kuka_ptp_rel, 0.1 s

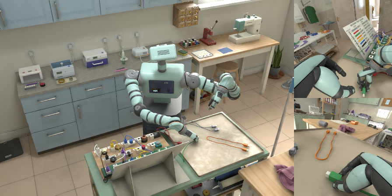R joints 82 -1 -50 55 92 -62 35, 494 257 18, -41 36 -84, 65 76 1, 4, tips 13 26 105, 13 49 106, 6 37 62. L joints 26 75 31 118 131 -109 82, 429 334 243, 0 -50 -86, -100 0 0, 16, tips 13 -19 105, 12 -59 105, 5 -36 62. Torso joints 186. Base. Camera 1986 127 1320, -83 -11 -55, -11 99 -2

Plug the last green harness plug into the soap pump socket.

R: GRIP(0.0)
R: SET_thumb({thumb_x 0.0, thumb_y -4.2, thumb_z 0.6})
R: SET_index({index_x -1.0, index_y 4.5, index_z 1.1})
L: GRIP(16.0)
